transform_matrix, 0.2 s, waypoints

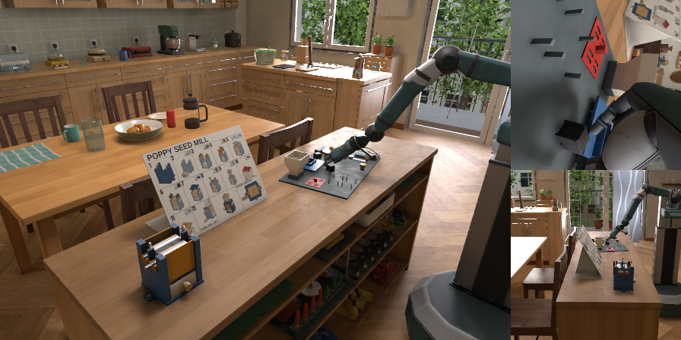R 315 -650 847, -31 -62 -72, 92 -38 -7, 21, tips 15 22 124, 15 72 125, 6 43 75. Base. Camera 1583 132 1474, -65 -64 -42, -70 71 1
matrix: 0.231 0.923 -0.307 0.315 0.687 -0.378 -0.621 -0.650 -0.689 -0.067 -0.721 0.847; gripper: 0.021; thumb: 0.015 0.022 0.124; index: 0.015 0.072 0.125; middle: 0.006 0.043 0.075
base: 0.000 0.000 0.000

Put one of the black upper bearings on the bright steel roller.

matrix: 0.231 0.923 -0.308 0.316 0.685 -0.379 -0.622 -0.650 -0.691 -0.067 -0.720 0.837; thumb: 0.015 0.021 0.124
